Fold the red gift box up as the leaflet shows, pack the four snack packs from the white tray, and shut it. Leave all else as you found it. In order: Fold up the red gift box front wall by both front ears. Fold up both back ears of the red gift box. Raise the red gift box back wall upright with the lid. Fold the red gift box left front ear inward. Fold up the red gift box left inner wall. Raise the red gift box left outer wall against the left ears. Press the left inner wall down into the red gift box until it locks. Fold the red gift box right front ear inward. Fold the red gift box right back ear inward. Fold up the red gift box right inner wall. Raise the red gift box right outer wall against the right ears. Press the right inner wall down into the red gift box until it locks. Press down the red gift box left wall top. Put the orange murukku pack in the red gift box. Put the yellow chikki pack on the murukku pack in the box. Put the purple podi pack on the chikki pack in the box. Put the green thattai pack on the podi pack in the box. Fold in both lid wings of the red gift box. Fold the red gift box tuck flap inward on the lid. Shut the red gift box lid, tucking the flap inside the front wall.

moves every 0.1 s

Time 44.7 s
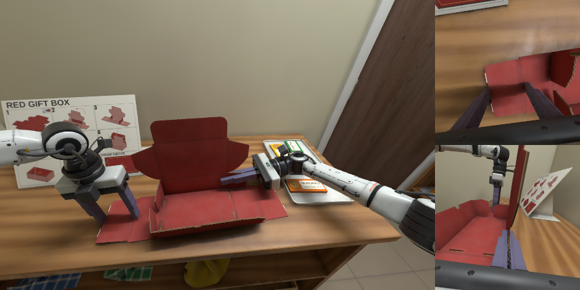C535 R503604342403517485484500599002e603575288 L431612313505600501599495516081e381528256

L510476502e501491498
L512476502
L514479503
L513486503500501500500
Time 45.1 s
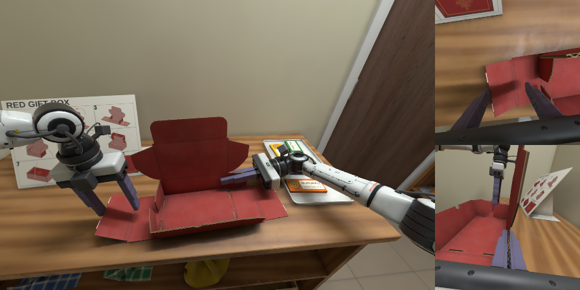C535 R503604342403517485484500599002e603575288 L434602313506600501599494516081e382524256

L513492503
L512498502500500501500
L512500502
L514498502501500496500
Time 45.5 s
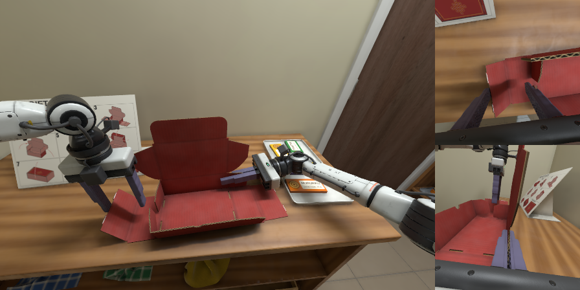C535 R503604342403517485484500599002e603575288 L439600314503600500599497516080e386522260

L517494503501501491500
L517493502502501487500
L518494503502500484500
L521497503502500483500
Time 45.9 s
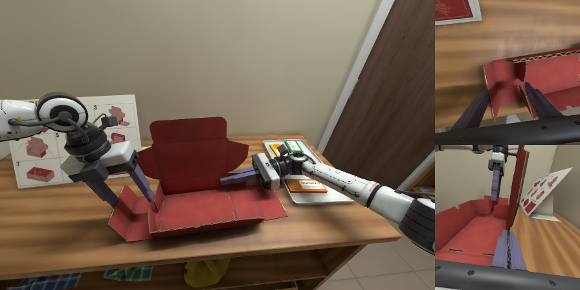C535 R503604342403517485484500599002e603575288 L446597315520598503597480515080e383525257

L525502504502500485500
L525510504502500489500e499510502
L522516504501500493500e502507505
L516519503501500496500
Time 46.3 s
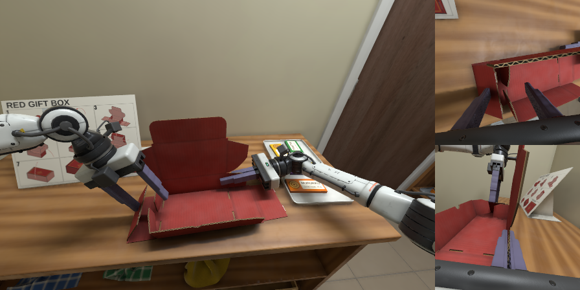C535 R503604342403517485484500599002e603575288 L456600317536593506592464514080e382529258

L509518501
L504512500
L501506500
hold
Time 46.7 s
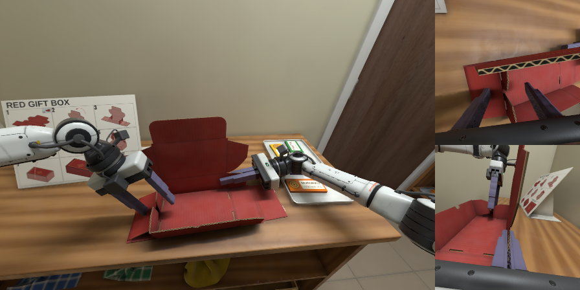C535 R503604342403517485484500599002e603575288 L459605317537593506592462514079e383531259

L499499500499500500524
L499489500
L498478500500500501540
L492474500500500503540
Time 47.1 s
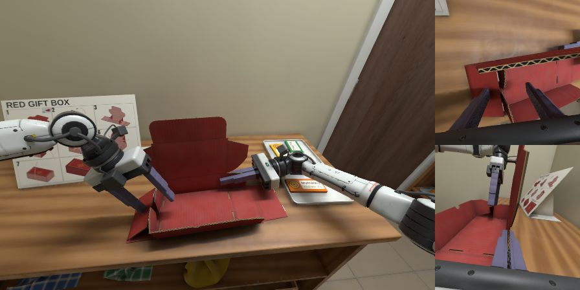C535 R503604342403517485484500599002e603575288 L459600317536593506592463514095e383529259

L483479498499500505534
L474497497499500507500
L472518496499500508500e496500495
L487535498499500508500e504503506
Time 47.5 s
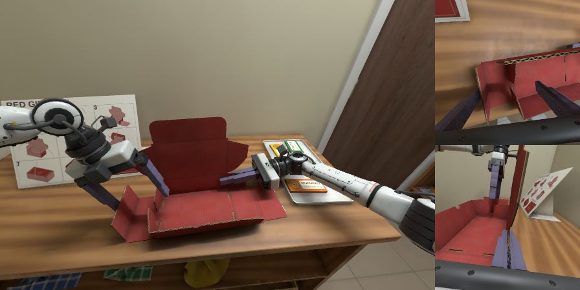C535 R503604342403517485484500599002e603575288 L449599316527596504595473515128e381527256

L503541501499500507500
L507527501
L502509501
hold
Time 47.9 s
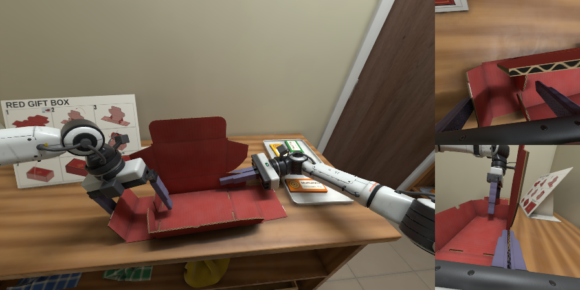C535 R503604342403517485484501599002e603575288 L450610316521598503597479515128e384529261

L500500500500500501500
hold
L500500501500500500500
hold
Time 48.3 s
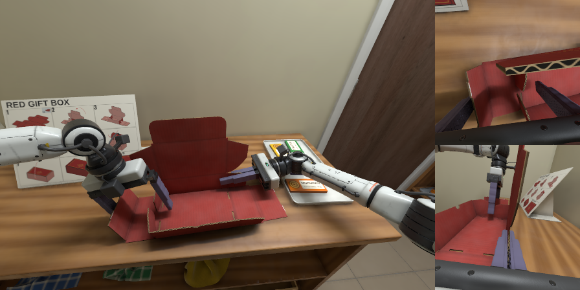C535 R503604342403517485484500599002e603575288 L450610316520598503597479515128e385529261

L501500500
L506503501500500502500
L511506502500500503500
L513505502499500502500
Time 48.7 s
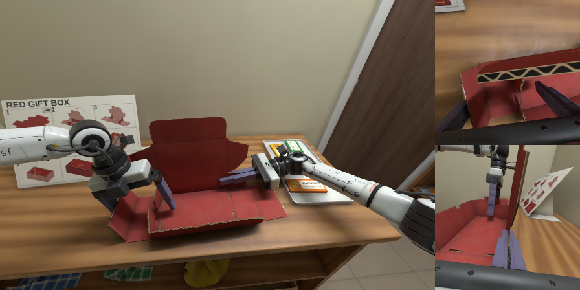C535 R503604342403517485484500599002e603575288 L452611316518598503597482515128e387529264

L511501502
L507496501500500498500
L505490501501500496500
L505485501501500494500
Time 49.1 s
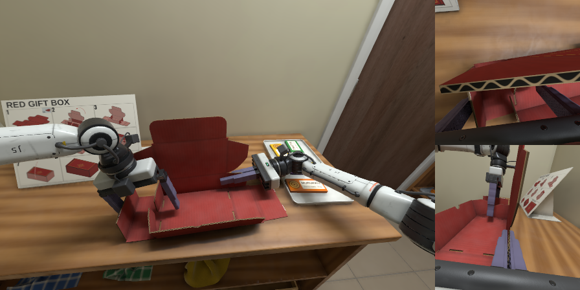C535 R503604342403517485484500599002e603575288 L455610317519598503597481516128e388528265

L507482501501500494500
L509480502502500494500
L508482502502501494500
L499492500
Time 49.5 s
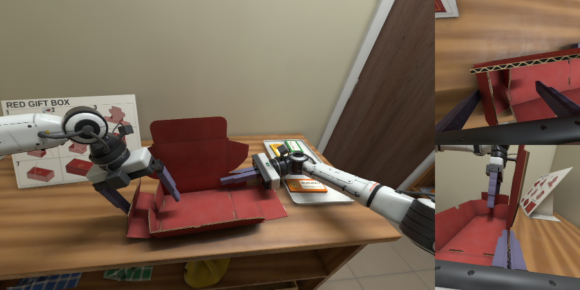C535 R503604342403517485484501599002e603575288 L457602317526597504595474515128e386527262

L489504499e492501491
L486519498499500503500
L490527499499500506500
L496521500499500505500
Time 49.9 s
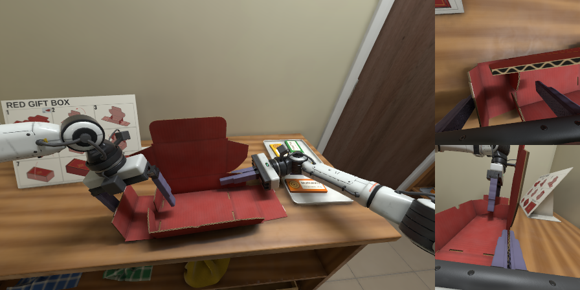C535 R503604342403517485484500599002e603575287 L452609316523597503596477515128e385529262

L501509500
L506502501
L510500501500500499500
L508496501501500495500
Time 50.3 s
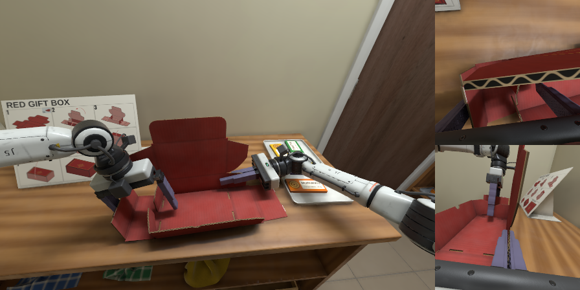C535 R503604342403517485484500599002e603575288 L454611316521598503596479516128e387529264

L504491501502500490500
L501484501502500485500
L502478501502500483500
L504475501503500483500
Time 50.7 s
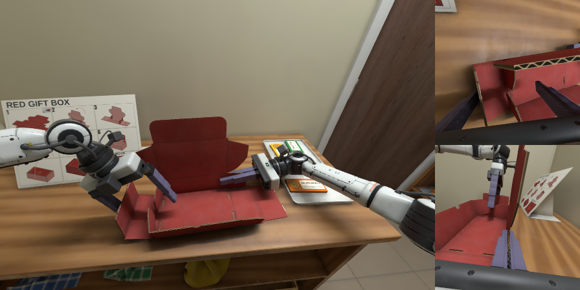C535 R503604342403517485485501599002e603575287 L455604317540592506590460515128e380533256

L506474501503500484496
L509475502502500486500
L511479500501501490500e497500495
L514490492500508502500e507489509
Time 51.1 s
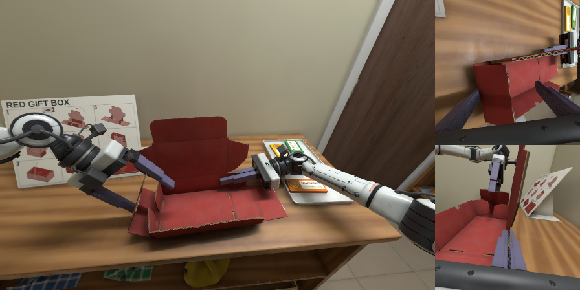C535 R503604342403516484484501599002e603576288 L458594317557582509581442513124e376535250

L516501482499515514500
L515509473500520520500
L511511466501521520500
R500503501 L507511464501519516500
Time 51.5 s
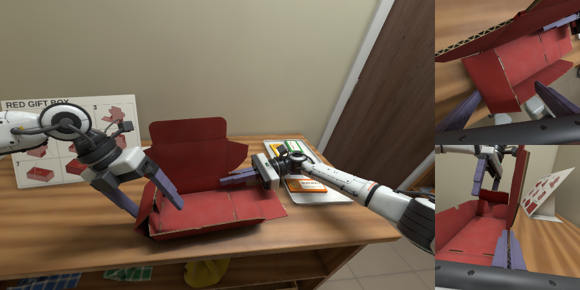C535 R503604341403516483483501598002e602576288 L464596306535593497593464489124e383528259

L504509467501515512500
L502511480503508514500
L501512495504503517500e526482520
L501508506503500512500
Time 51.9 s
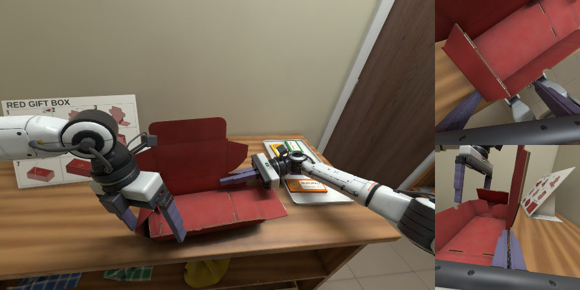C535 R503604341403517483483500599003e602575288 L466600297513599497595486473124e391522265

L499507515501499505500
L499507521
L501508521501498503484
L505509514
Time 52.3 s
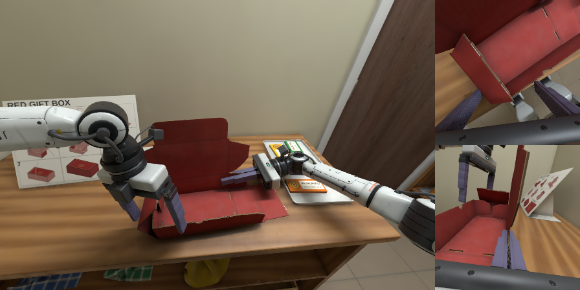C535 R504604342403517484484500599002e603576288 L465599303511599497595488472123e393522268

L510510507501498503478
L512510503500498502500
R497503499500501500500 L507511501
hold
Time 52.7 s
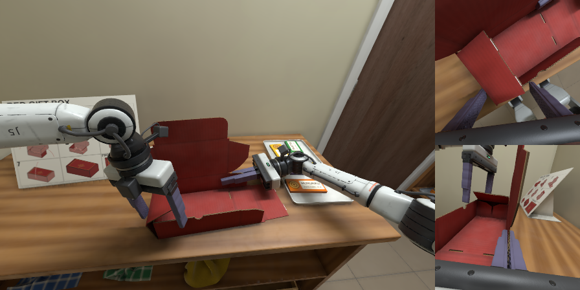C535 R504604342403517484484500599002e603576288 L468598304512599497596488473099e395521269

L506511501499498500500
L504504501496495487500
L502496503493491474486
L496486511495484468500e459529463
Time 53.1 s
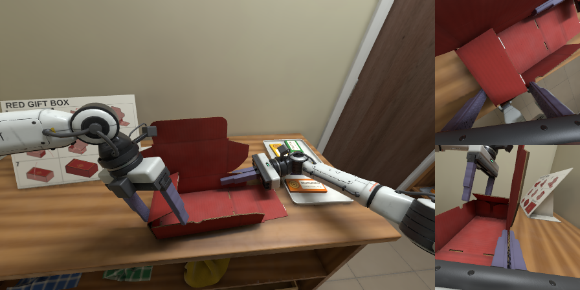C535 R503604341403516484484500599002e603575287 L469598304527596494594473479101e387528264

L492485520497478469460e464524460
L489490532499477479460e478518473
R498503498 L488498539500479488490e490511487
L490504529501486494463e497507496
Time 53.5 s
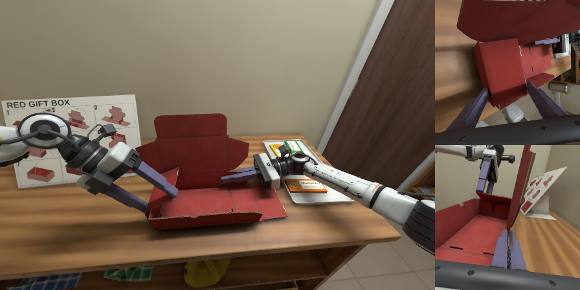C535 R504604344402517490490501599003e604575287 L464593314560580505579439508089e377536252

L492507515501493498500
L496505503
L499502501500499500500
hold
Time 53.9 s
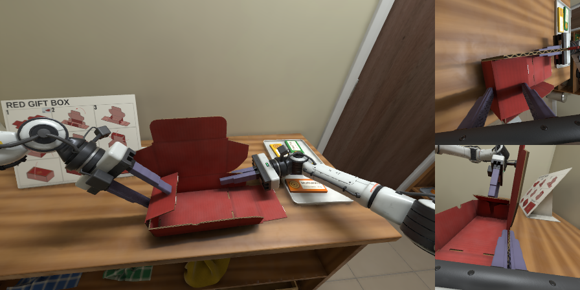C535 R503604342402516485485500599002e603576287 L462595318561579509578438513056e376537251

hold
hold
hold
L501501501502499504500
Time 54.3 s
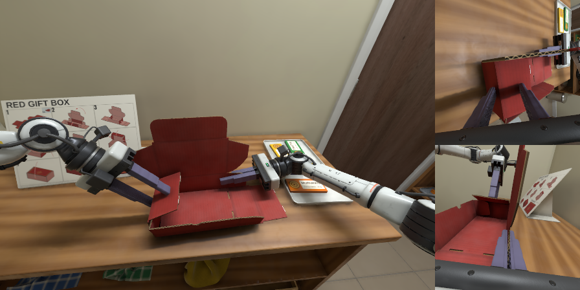C535 R503604342402516485485500599002e603576287 L462595318561579509578438513054e376537251

L502503501504498509500
L503504501505497511500
L503504501504497511500
L502504501504497510500
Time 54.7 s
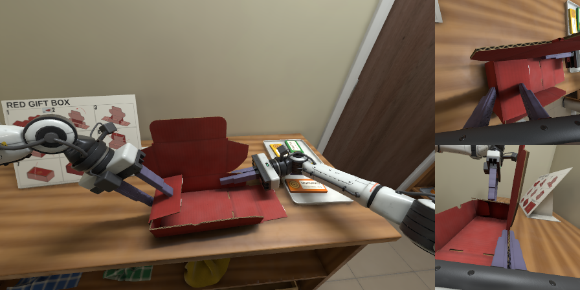C535 R503604342403517485485500599002e603575287 L463596318546587518587452512054e378532253

L502505500504497509500
L502505500504498508500
L503506499504498509500
L503508499504497511500
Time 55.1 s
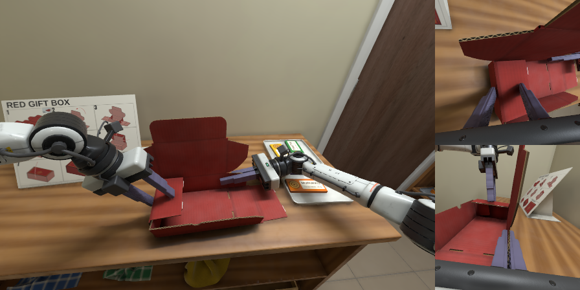C535 R503604342403517485485500599002e603576287 L463597318532591526592464513054e381527256

L503509498505497513500
L503511498506498515500
L502512498506498515500e523483519
L502513498507498514500
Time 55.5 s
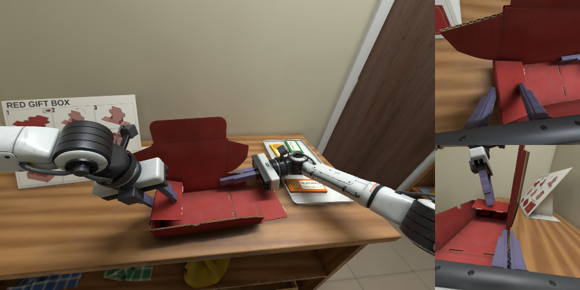C535 R503604342403517485485500599002e603576287 L464599318511592537597483514054e388520262

L502513497508499513500
L501512497508499511500
L500513497508499509485
L498517497510500508500
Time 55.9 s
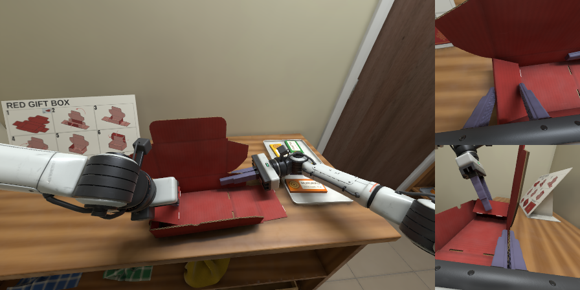C535 R503604342403517485485500599002e603576287 L464602317496586550599496515055e397517269

L497518497510500507500
L497516497505500504500
hold
hold
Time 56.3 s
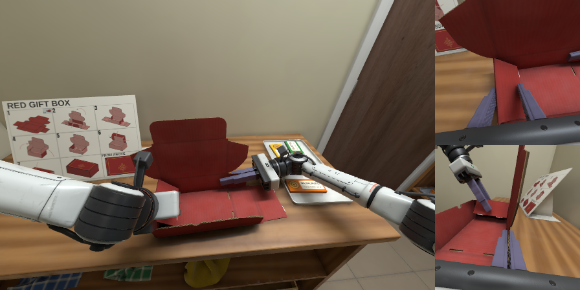C535 R503604342403517485485500599002e603576288 L463603318492580559599499514047e400517272

hold
L499515497497500500490
hold
hold
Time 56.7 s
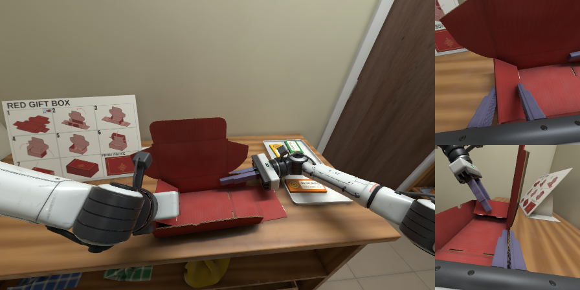C535 R503604342403517485485500599002e603576288 L463603318492580560599499514046e400518272

L501507498491500496510
L504500498485501491514
L505494499480503482500
L505489501478504475523
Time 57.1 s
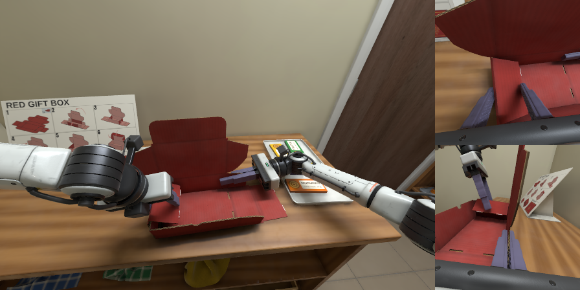C535 R503604341403517485485500599002e603575287 L464602317506590544598487514060e392518265

L502486503479506471500
L503486502481509471524
L506488494484513478500
L508492482487517487518
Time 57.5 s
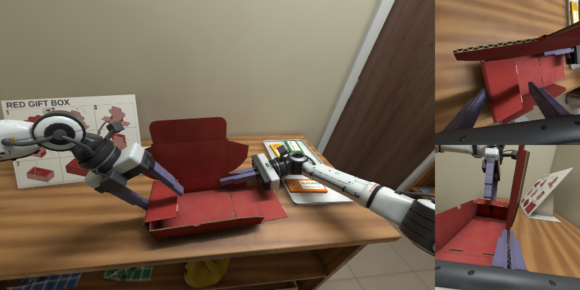C535 R503604341403516485484500599002e603576287 L466596316545588514588453511096e381529256

L511496473492521498500
L512500469498523507504
L511504469501522512500e516487516
L508506473502519514500e518484516
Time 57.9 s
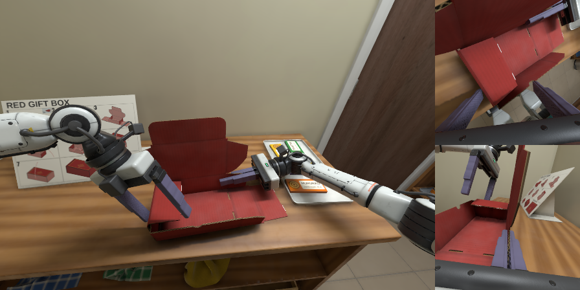C535 R503604341403516483483501599002e602576288 L471596303538592493590461481116e384528261

L505510483503512516500e521483517
L503512492503504517500e524483518
L502512497503500515500e524484516
L502510500504500512490
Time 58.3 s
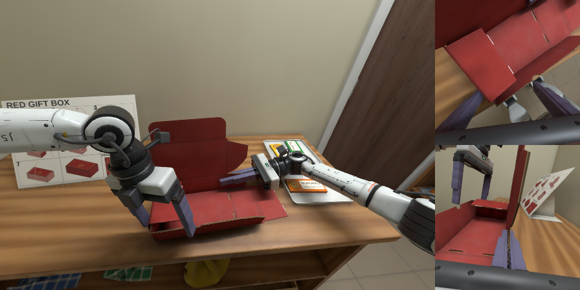C535 R503604341403517483483501599002e602576288 L472599299515599496595485474116e395520268

L499506504502500507500
L496507510500499503485
L495506514
L496502514
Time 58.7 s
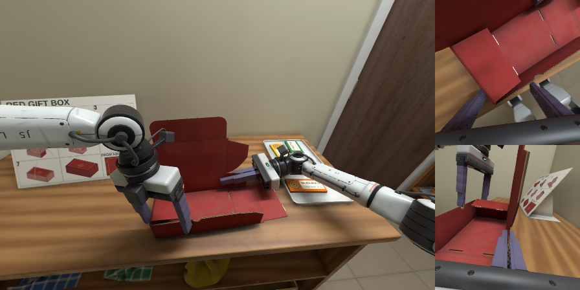C535 R503604342402517485485500599002e603576287 L470601303510599496596489474101e398519270

L497501510
L499499505501500497500
L500492502497497485500
L499485503494492472481
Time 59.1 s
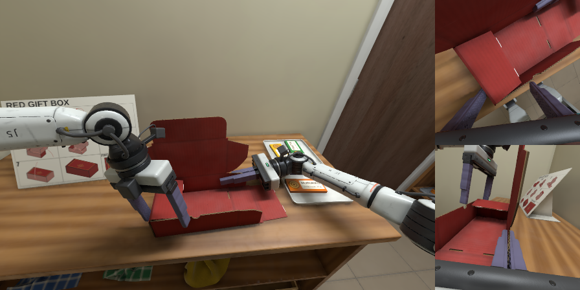C535 R503604342402516485485500599002e603576287 L469598304525597494594474478101e393522268

L496484511495484468500
L493487520497478472460
L492492532500477481471e480515477
L492496539502480490488e493505491
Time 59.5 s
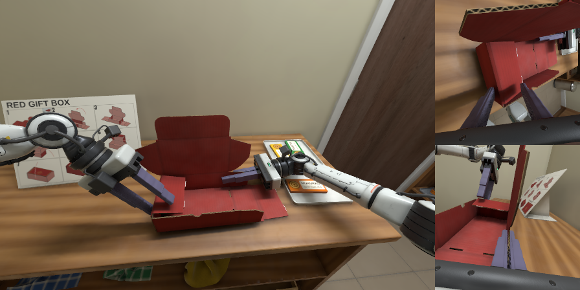C535 R504604343402515487487501599002e603576287 L464595313556582504582444508056e378533254

L494501528502489498500e501499501
L496505512501497503500e504497505
L499504504501499503500
hold
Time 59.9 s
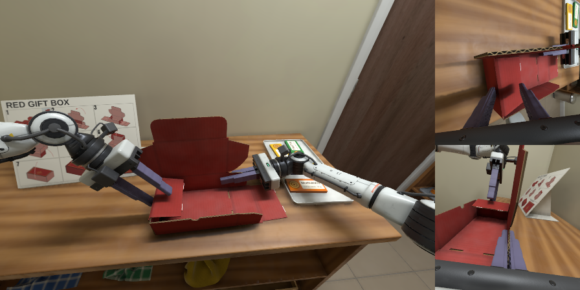C535 R503604342402517487486500599002e604575287 L462596318554584508583445513054e379532254

hold
L500503503505499505500
L500504505509497509500
L501503503508497510500
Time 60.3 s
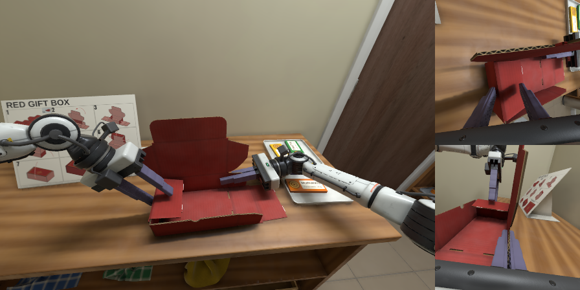C535 R503604342402517486486500599002e603576287 L462597319546587516587452511054e379530254

L502503501506497509500
L502503501505497508500
L501503500504498509500
L502505499505498511500
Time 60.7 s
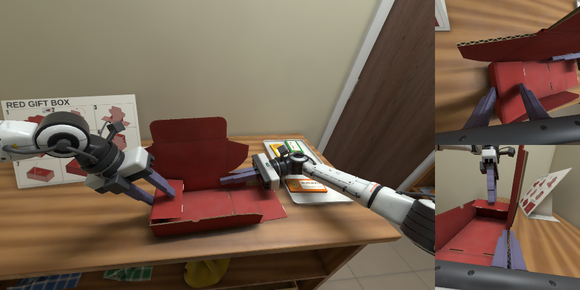C535 R503604342402517485485500599002e603576287 L463598319533591524593464511054e382525256

L502506499506497513500
L501507499507497514500
L501508499507498514500
L501507499508498513500
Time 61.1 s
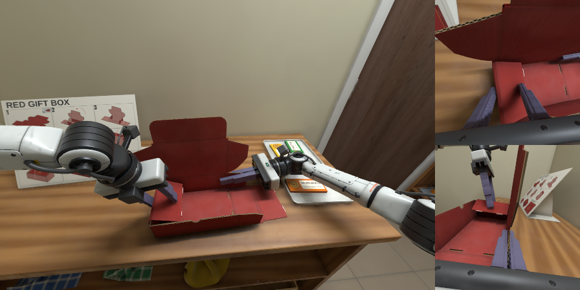C535 R503604342403517485485500599002e603576287 L463600319512593535598483512055e389519262

L501507499509498513500
L501506499510499511500
L500507498510499509485e517493512
L497511498511499507500e515498511
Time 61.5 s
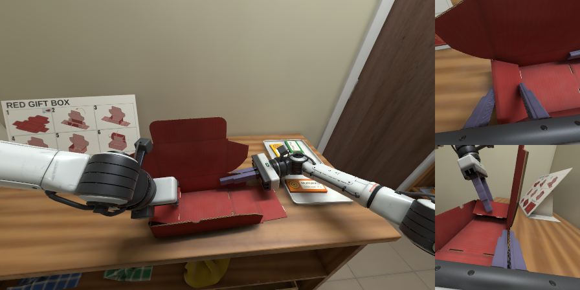C535 R503604342403517485485500599002e603576287 L463603318496587550599497513055e398515268

L496515498511500505490
L496516498507500503480
L497515499
L498514500
